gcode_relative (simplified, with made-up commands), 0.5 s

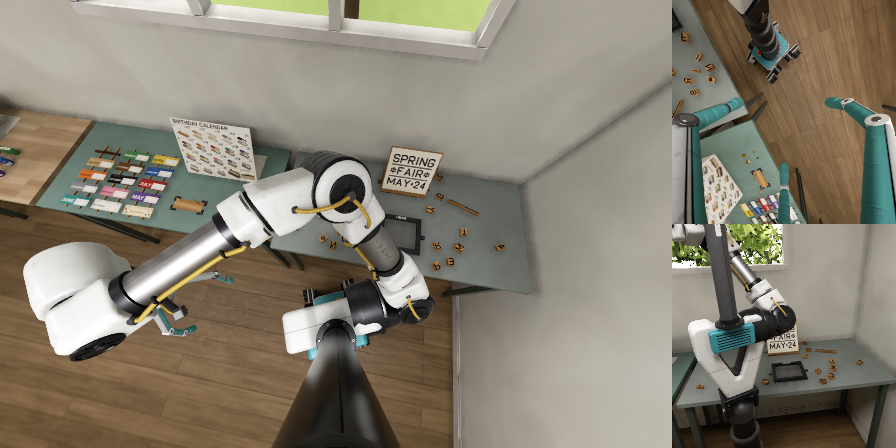R 151 309 523, -1 0 -100, -24 97 0, 138, tips 0 -75 200, 66 38 200, -66 38 200. Base. Camera 31 -12 1116, 35 -9 -93, -24 -97 0

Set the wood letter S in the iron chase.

G91 G1 X71.8 Y-69.2 Z-92.9 A0.1 B-0.2 C25.9 S97.6
M100 (thumb) 0.0 18.8 0.0
M100 (index) -15.6 -9.2 -0.1
M100 (middle) 15.7 -9.1 -0.1
